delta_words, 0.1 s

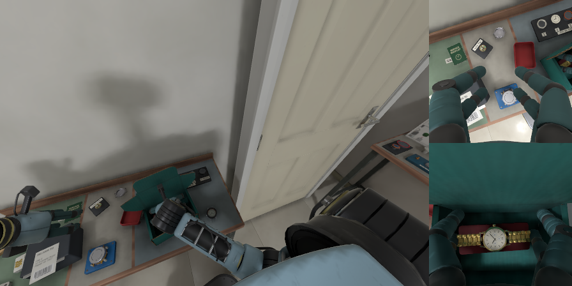R -179 610 264, -27 84 47, 86 0 50, 102, tips 19 -59 131, 19 59 131, -19 54 135, -19 -72 125. L -424 468 167, -1 87 50, 100 0 1, 39, tips 19 28 131, 19 -28 131, -19 -28 131, -19 28 131. Base. Camera 1519, 0 70 72, 100 0 0

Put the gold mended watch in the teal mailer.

R down 29 near 1 tipaway 0 close 1i500500500m499487502r500511504 L right 0 tipaway 0 open 1t500500500i500500500m500500500r500500500 B500500500
